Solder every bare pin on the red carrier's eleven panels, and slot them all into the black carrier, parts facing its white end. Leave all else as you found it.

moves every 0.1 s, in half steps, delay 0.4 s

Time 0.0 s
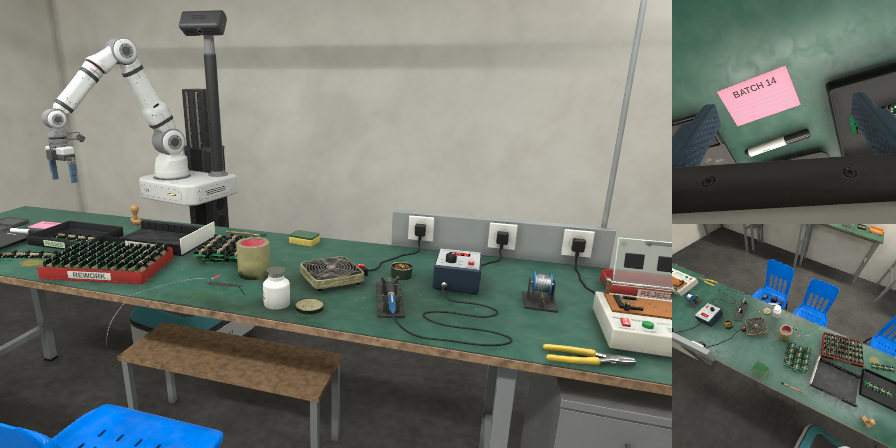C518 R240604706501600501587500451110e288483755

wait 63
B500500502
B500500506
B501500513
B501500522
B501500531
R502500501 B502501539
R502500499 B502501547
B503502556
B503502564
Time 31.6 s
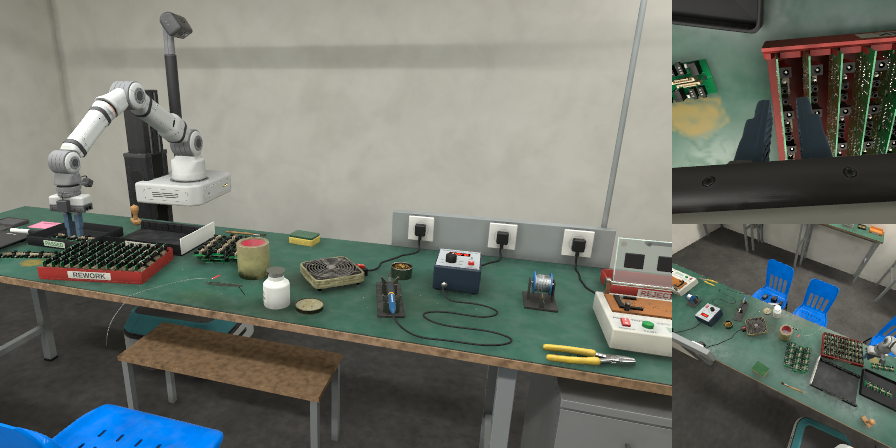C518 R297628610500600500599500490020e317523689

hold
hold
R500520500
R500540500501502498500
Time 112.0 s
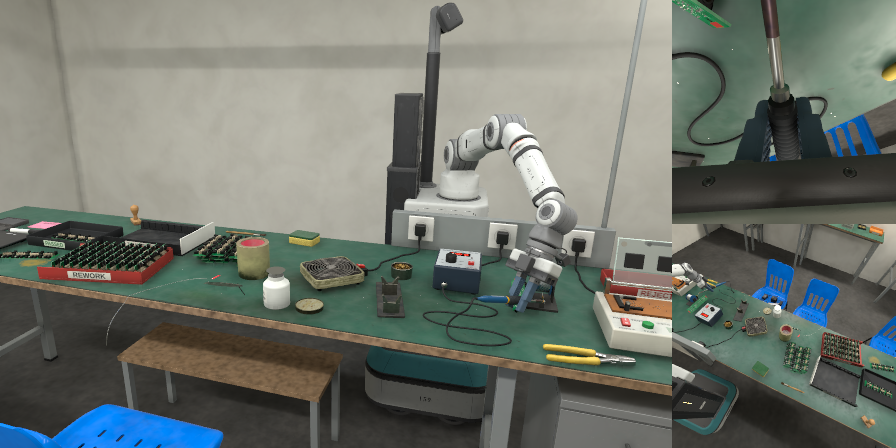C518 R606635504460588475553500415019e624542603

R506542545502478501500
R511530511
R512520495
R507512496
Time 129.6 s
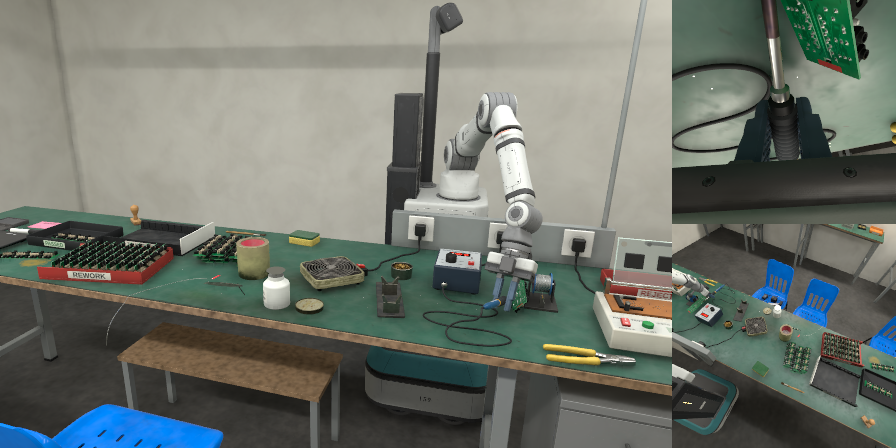C518 R603642516472588462580500440019e619529608

hold
hold
hold
hold
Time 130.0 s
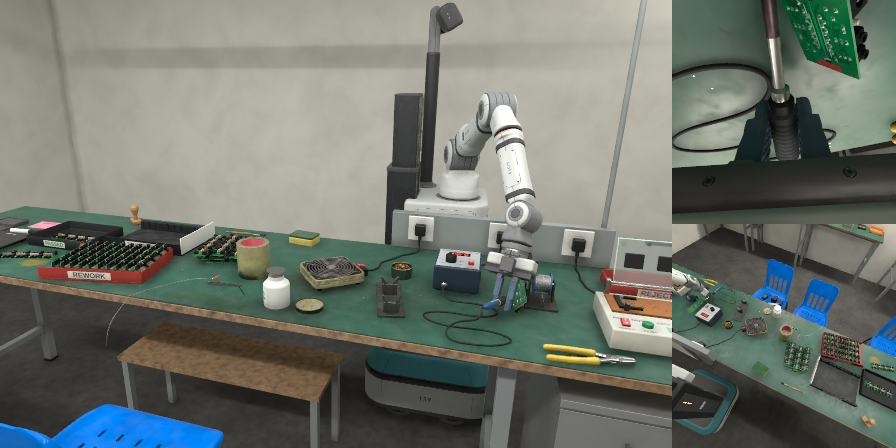C518 R603642516472588462580500440019e619529608

hold
hold
hold
hold
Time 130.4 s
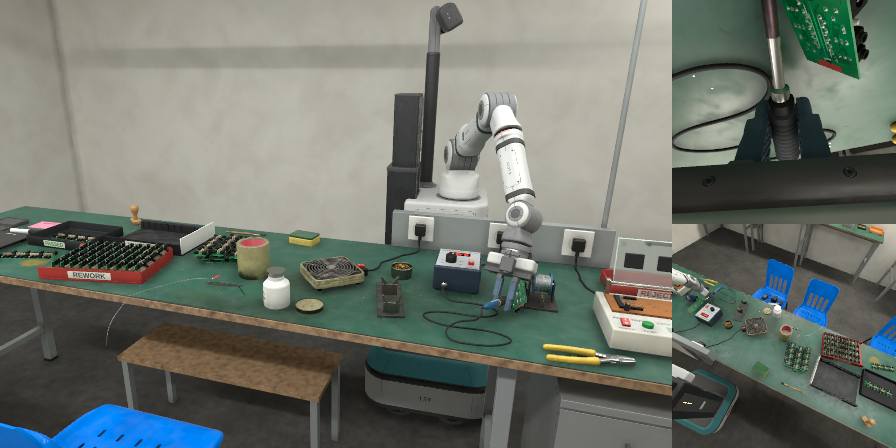C518 R603642516472588462580500440019e619529608

hold
hold
hold
hold
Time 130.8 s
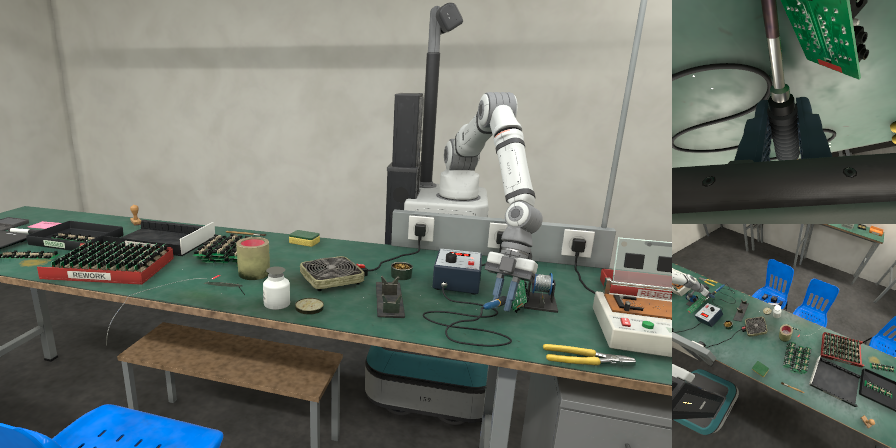C518 R603642516472588462580500440019e619529608

hold
hold
hold
hold
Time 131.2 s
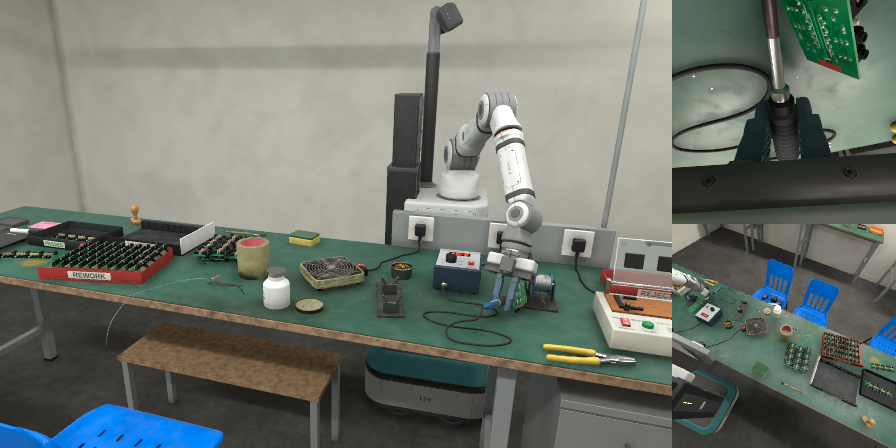C518 R603642516472588462580500440019e619529608

hold
hold
hold
R499498502
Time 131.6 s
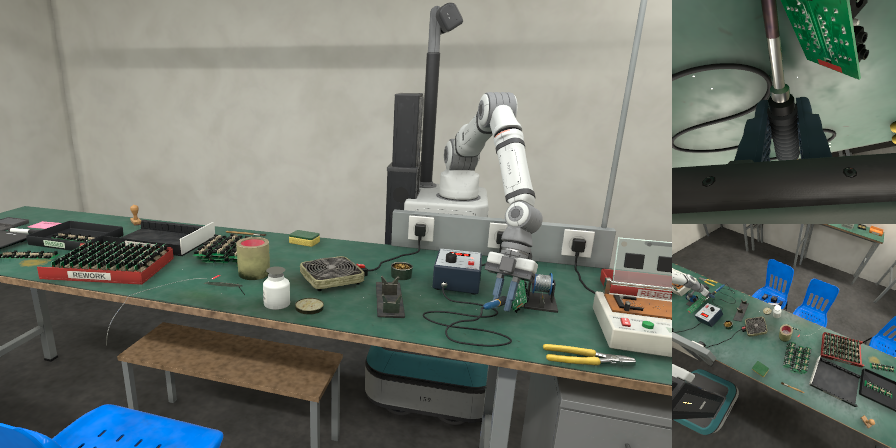C518 R603642516472588462580500440019e619529608

R493488509502498501500
R490480520507492498500
R495486532512482493500
R503502542519474491500
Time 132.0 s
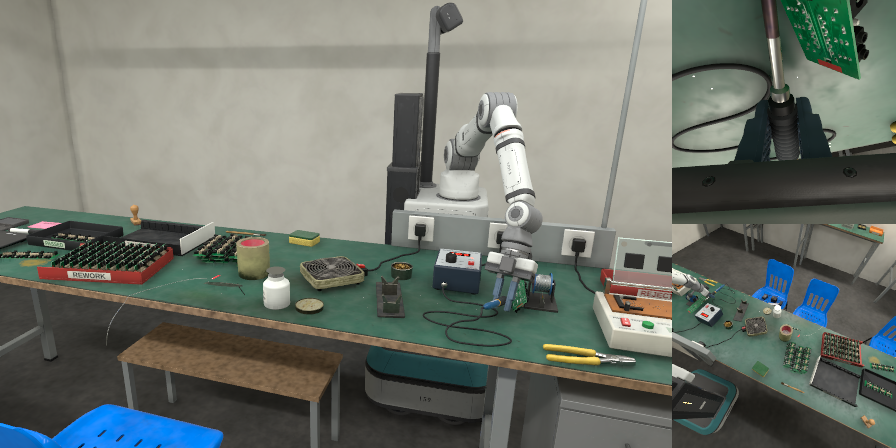C518 R603642516472588462580500440019e619529608

R508510546522472489500
R508510546522472489500
R509508544520472489500
R508508538517476490500
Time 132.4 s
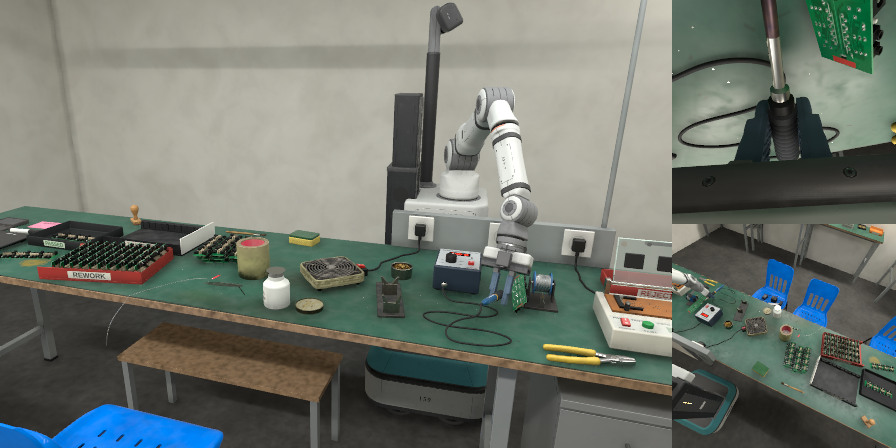C518 R602639520476590465584501446019e617525611

R504504522512486495500
hold
R500500500
hold
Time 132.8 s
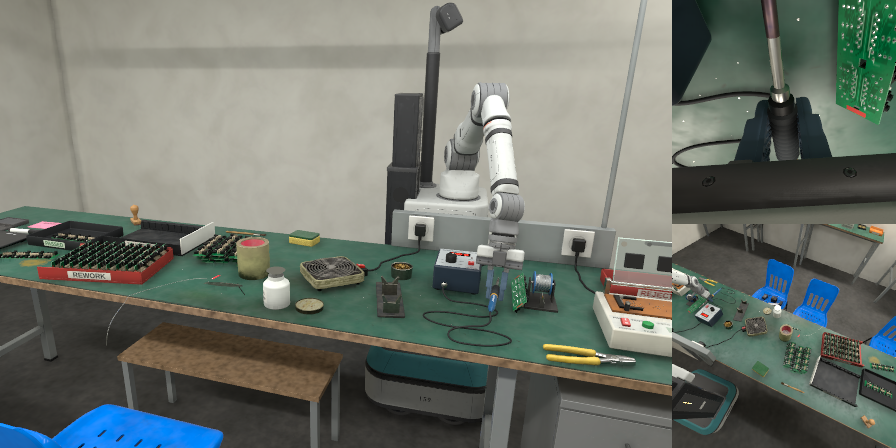C518 R604642530490596476593501464019e613522612

hold
hold
hold
hold
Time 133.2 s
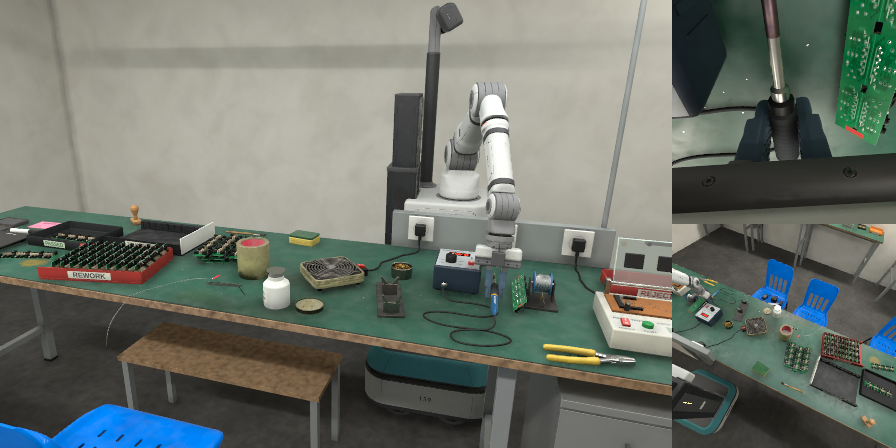C518 R604642533494598480595500470019e612522613

hold
hold
hold
hold
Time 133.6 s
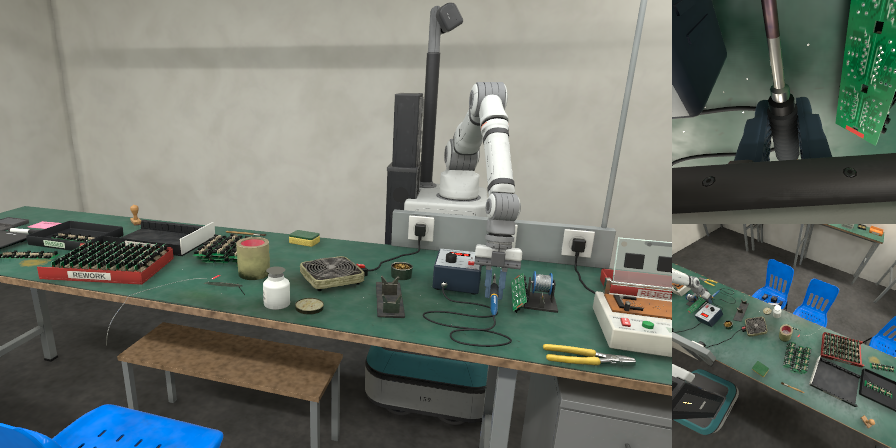C518 R604642533493598480595500470019e612522613

hold
hold
hold
hold
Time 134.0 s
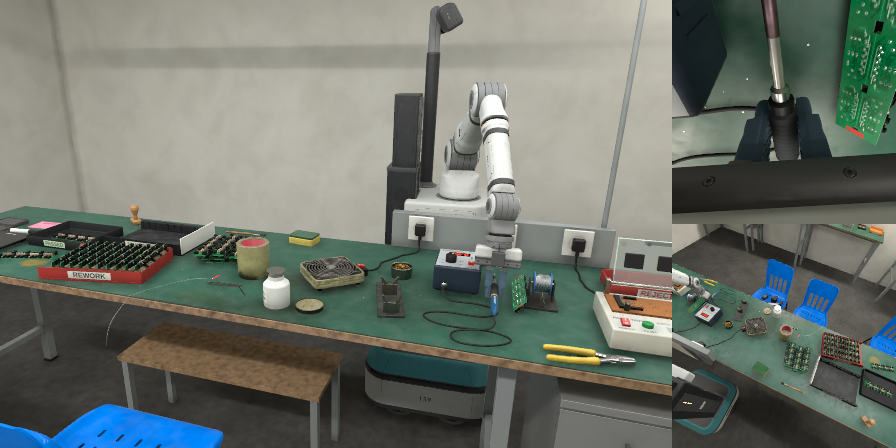C518 R604642533493598480595500470019e612522613

hold
hold
hold
hold
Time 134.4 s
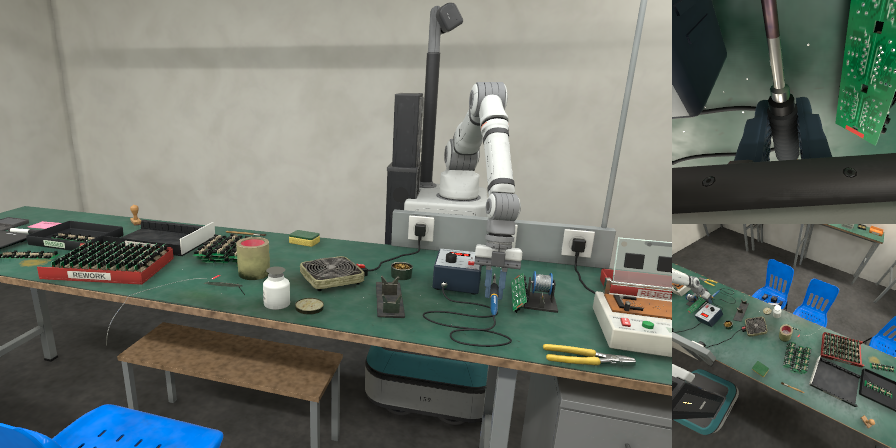C518 R604642533493598480595500470019e612522613

hold
hold
hold
hold
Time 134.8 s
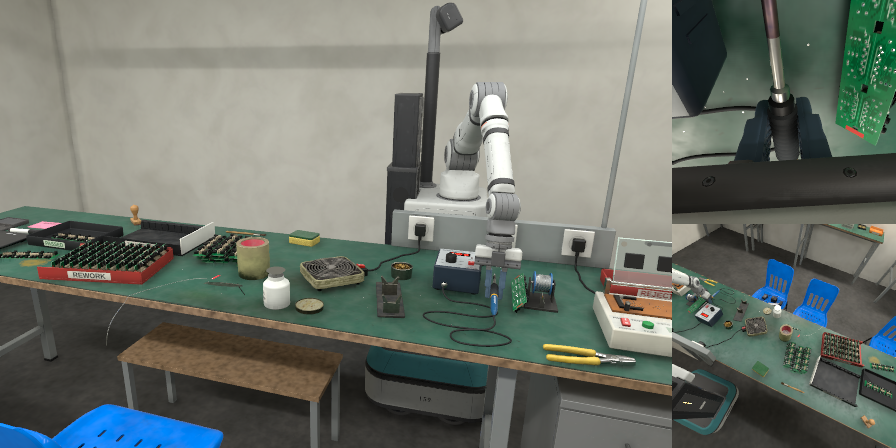C518 R604642533493598480595500470019e612522613

hold
hold
hold
hold
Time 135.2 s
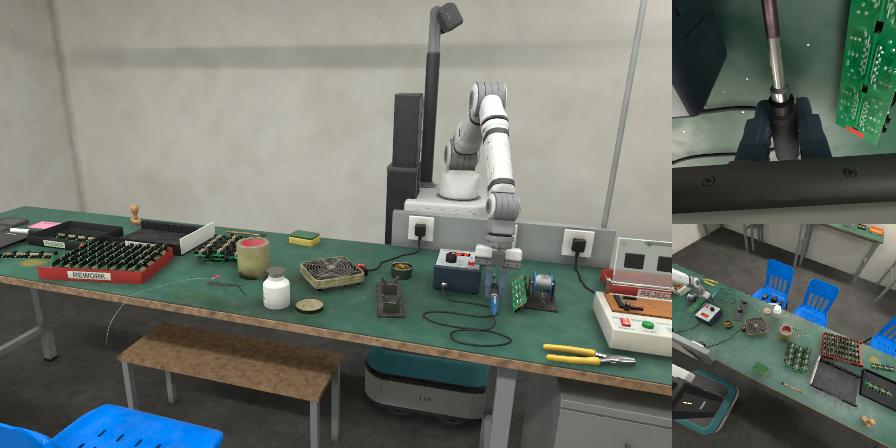C518 R604642533493598480595500470019e612522613

hold
hold
R498470493
R492436483500498500500
